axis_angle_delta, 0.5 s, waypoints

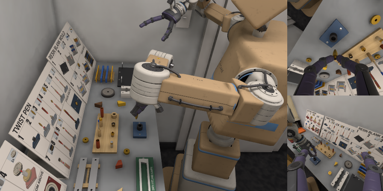R 400 -139 381, 55 70 -45, 80 -60 4, 126, tips 0 -74 146, 0 74 147. L 390 94 105, 30 -15 -94, 45 89 0, 4, tips 0 11 146, 0 -10 147. Base. Camera 231 809 784, 15 -77 -62, -97 -25 7

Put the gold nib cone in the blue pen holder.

right position: 0.0 0.0 0.0; rotation: -0.78 0.53 -0.32 0.1
left position: -2.0 0.7 -2.1; rotation: 0.30 0.83 -0.46 0.9; gripper: 0.0; thumb: 0.0 -0.4 -0.2; index: 0.0 0.6 -0.2
base: 0.0 0.0 0.0
